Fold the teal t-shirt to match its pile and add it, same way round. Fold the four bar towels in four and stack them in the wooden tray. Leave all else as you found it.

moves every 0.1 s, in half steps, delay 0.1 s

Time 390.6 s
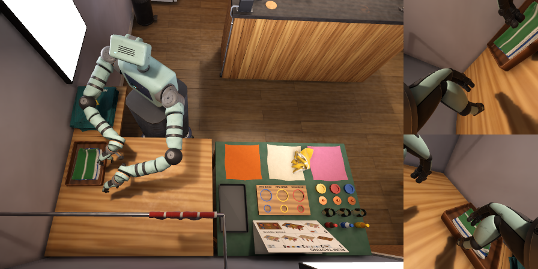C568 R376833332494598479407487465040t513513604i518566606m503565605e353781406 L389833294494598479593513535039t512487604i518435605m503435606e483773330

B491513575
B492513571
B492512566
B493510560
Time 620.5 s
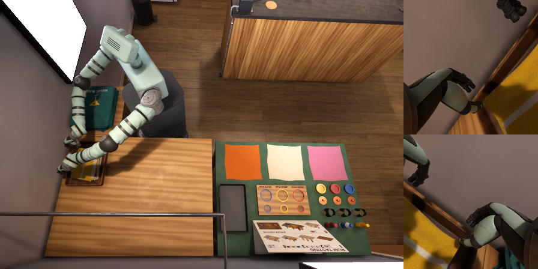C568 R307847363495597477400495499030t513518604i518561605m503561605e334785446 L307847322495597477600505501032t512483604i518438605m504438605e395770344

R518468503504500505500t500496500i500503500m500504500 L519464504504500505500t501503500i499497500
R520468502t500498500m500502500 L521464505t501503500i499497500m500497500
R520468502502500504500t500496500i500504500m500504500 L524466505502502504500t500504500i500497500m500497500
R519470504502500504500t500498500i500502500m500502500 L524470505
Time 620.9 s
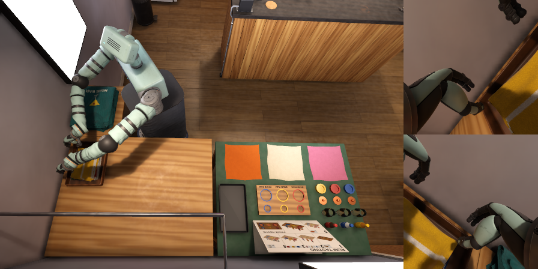C568 R311840363492597479400492499037t513515604i518564605m503565605e333782446 L311840322492597479600508500039t513486604i517435605m504435605e398760340

R522472503t500496500i500504500m500504500 L523472506502500501500t500504500i500497500m500497500
R522472503502500501500t500498500i500502500m500502500 L524472507502500501500
R522474503502502504500t500495500i500504500m500504500 L527472507503500502500t500503500i500496500m500496500
R527474504t500498500i500502500m500502500 L528472505502500504500m500498500
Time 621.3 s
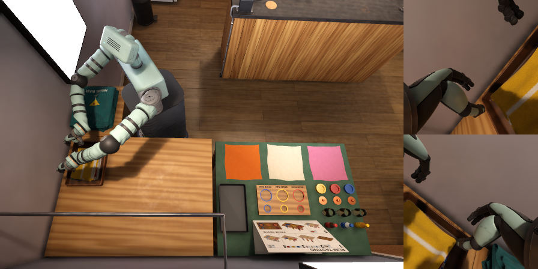C568 R315835363490597480401489499044t512511605i518568605m503568605e333780445 L315834322490598480599510500046t513490604i518432605m504432605e403753337

R530474502502500501500t500495500i500504500m500504500 L531476505t500504500i500496500m500496500
R530476502503500502500t500498500i500502500m500502500 L533476506502500501500t500502500i500498500m500498500
R530476502502500504500t500495500i500504500m500504500 L533478506503500502500t500504500i500496500m500496500
R529478504t500497500m500502500 L531480505t500502500i500498500m500498500
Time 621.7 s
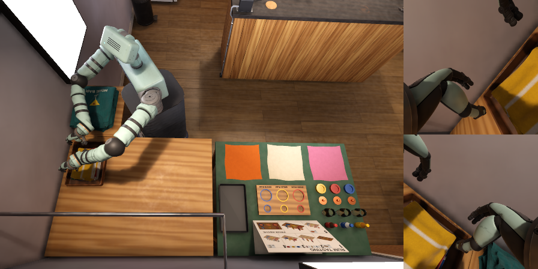C568 R321830363488598482401487500052t512507605i518572606m503572605e334778444 L321829322488597481599512500053t512493604i518428605m504428605e411749333

R527482504502500501500t500496500i500503500m500503500 L527484504502500501500t500503500i500497500m500497500
R519486504502500501500 L521488505
L511492505
L504496505500500500500
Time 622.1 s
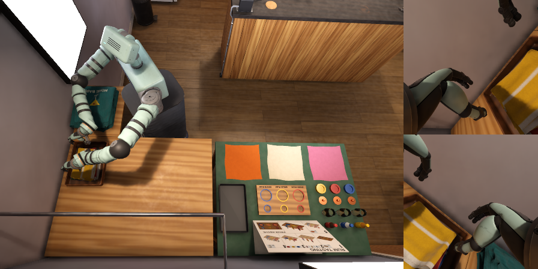C568 R326827363486597482401486499059t512503605i518575606m503575605e335777442 L326827322487598483599514500059t512496604i518425605m503425605e417748330

hold
R502496504
R502496504
hold
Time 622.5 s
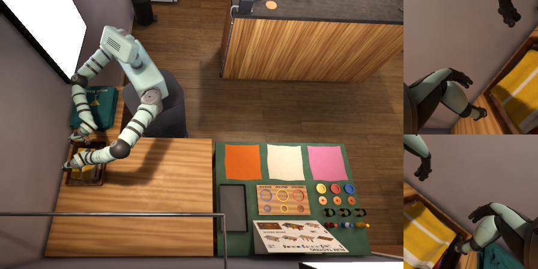C568 R326827363486597482401486499059t512503605i518575606m503575605e335777442 L326827322487598483599514500059t512496604i518425605m503425605e418748329

hold
L502498504
L500500503
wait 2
L502496504
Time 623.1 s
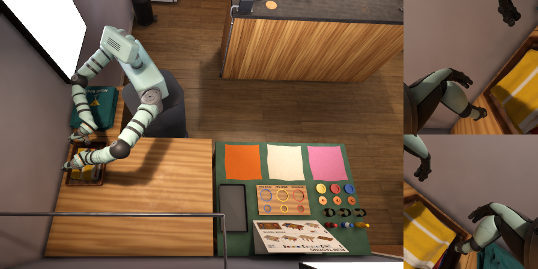C568 R326827363486597482401486499059t512503605i518575606m503575605e335777442 L326827322487598483599514500059t512496604i518425605m503425605e418748329

hold
R507494505i500502500m500502500 L511492505t500502500i500499500m500499500
R515488503502496501500e502490497 L527486504502496501500
R525480506503492502500t500497500i500503500m500503500e501484496 L545480505503492502500t500503500i500497500m500497500
R537472509503490502500 L561474507503490502500
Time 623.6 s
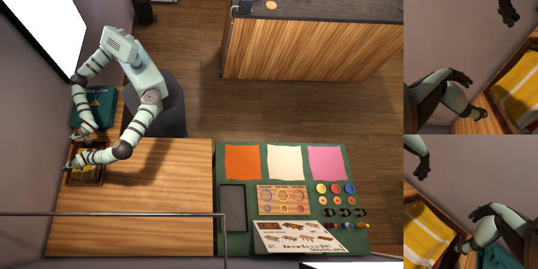C568 R328825363486598483401486497061t512503605i518577606m503577605e335776442 L330825322486598483599514503061t512498604i518424605m503424605e421747328

R542472513503490502500t500496500i500503500m500503500 L572470509505490503500t500504500i500496500m500496500
R540472516503490502500 L575470512505490503500
R537474517503490502500t501496500i500504500m500504500 L574472513506490502500t500504500i500497500m500496500
R536476518503488502500 L572476512506488502500i500497500
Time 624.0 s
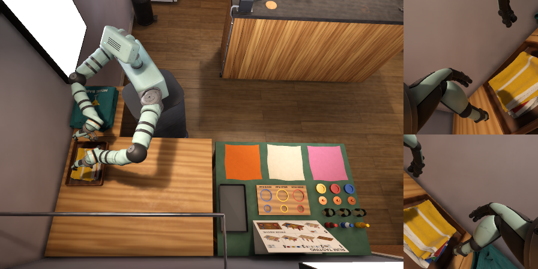C568 R337820366486598484402484489069t512498605i518580606m503580605e334772442 L346819324485598485598517511070t512502604i518420605m503420605e438746324

R535478520504488501500t500496500i500504500m500504500 L574482513506488502500t500504500i500496500m500496500
R535480520506490502500 L574484513504490501500
R535480523505488503500t500498500i500502500m501503500 L574486513504490501500t500503500i500498500m500497500
R533482526505486503500 L574488516506488502500
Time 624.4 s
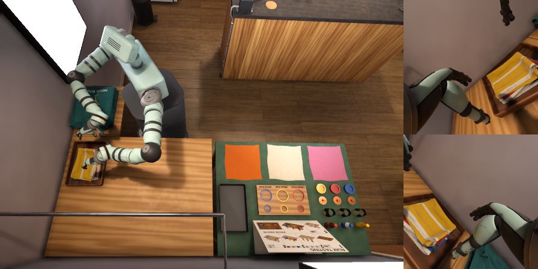C568 R346815370485598486404482478079t512493604i518585606m503585605e333769443 L364815326484598488596518521079t512506604i518415605m503415605e459744325

R531484529505486503500t500499500i499501500m500502500 L575490519505488503500t501502500i500498500m500498500
R530486534505486503500t500499500 L574492520503490502500
R529486538505486503500t500498500i500502500m500502500 L575492522503490502500t500501500i500499500m500498501
R528486540505486503500 L574492523505490503500m500498500
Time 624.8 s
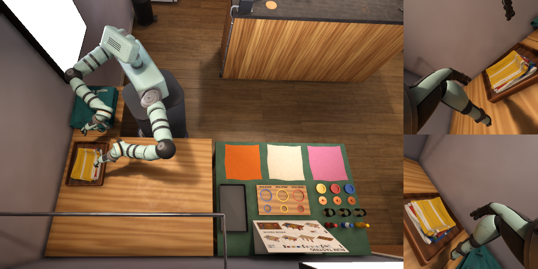C568 R351813376484598488407480469080t513492604i517585605m503586605e331766444 L378814329483598489594520529081t513509604i518413605m503413605e471743328

R521490532505488503500 L558494519504492501500m500499500
R510494517 L526496511503496500500
L505498503
hold
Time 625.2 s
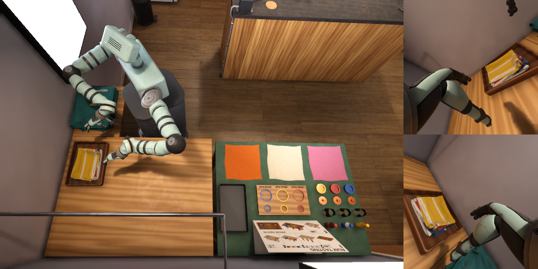C568 R355811381482598489410479462080t513491604i518587605m504587605e330762445 L388813332482598490592520534081t513509604i518413605m503412605e482741334

hold
hold
hold
hold
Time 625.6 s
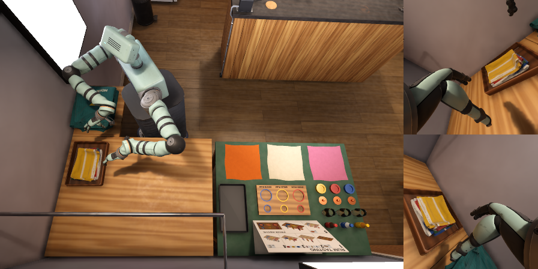C568 R355812381483598489410480462080t513491604i518587605m504587605e330762445 L388814332482598491592520534081t513509604i518413605m503412605e483741334

Le498502499
Le498502499
Le498502499
Le500500497
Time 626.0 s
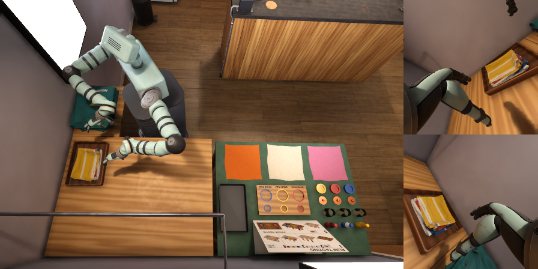C568 R355812381483598489410480462080t513491604i518587605m504587605e330763445 L388814332482598491592520534081t513509604i518413605m503412605e483742334

Le498502499
Le498502499
L499496504e498502499
Le498502496
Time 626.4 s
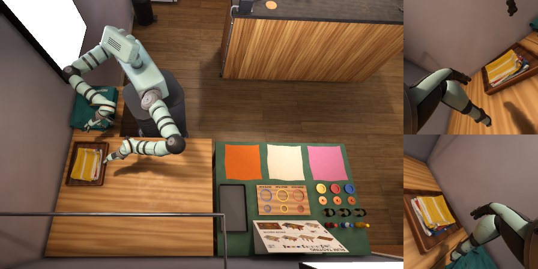C568 R355812381483598489410480462080t513491604i518587605m504587605e330763445 L388814332482598491592520534081t513509604i518413605m503412605e483742334

L499498504e527564497
R503496510500498500500t500499500i500501500m500502500 L508498506t500501500i500498500m500499500e543584501
R511496520502494501500 L532494510503494502500e572586517
R515494528503492502500m500501500 L560484513505488506500e601590537
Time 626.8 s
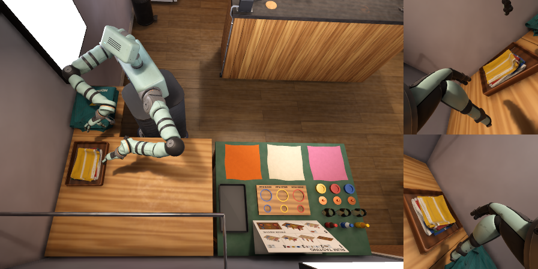C568 R355812382483598489410480461080t513491604i518588604m504589606e329762445 L386816334484598491593518530081t513509604i518412605m503412605e481745332

R517492532503492502500t500499500i500501500m500501500 L583478507504482508500t500501500m500499500e624594556
R517492532503492502500 L597476498501478506500e631584568
R513494526502494501500t500499500e498482503 L593476490498478503500e615560569
L560484491e564528545
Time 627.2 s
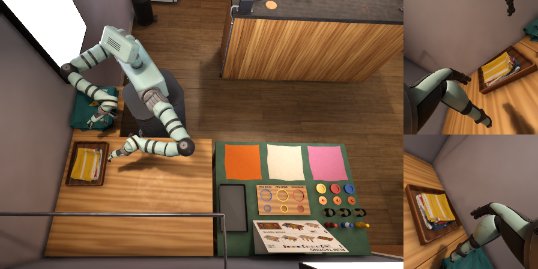C568 R359811388481598490414479454080t512490603i518588604m504590606e328758447 L399814336481598492590521539081t513510603i518413605m503411605e501762341

R501498506 Le515506510
hold
hold
L498496503
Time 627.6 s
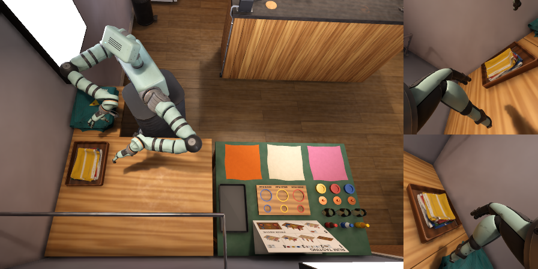C568 R359811388482598490414479454080t512489603i518588605m504590606e328758447 L400813336481598491589521540081t513510603i518413605m503411605e502763342

hold
R507496505
R505496503
hold
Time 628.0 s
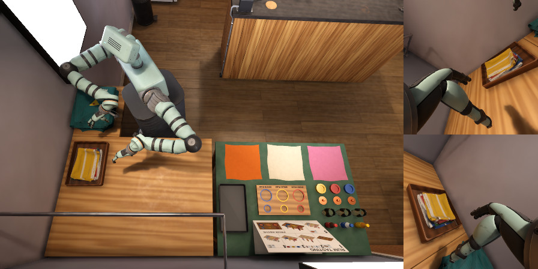C568 R359811389482598490414479454080t512489603i518588605m504590606e328757447 L400813336481598491589521540081t513510603i518413605m503411605e502763342

hold
hold
hold
hold
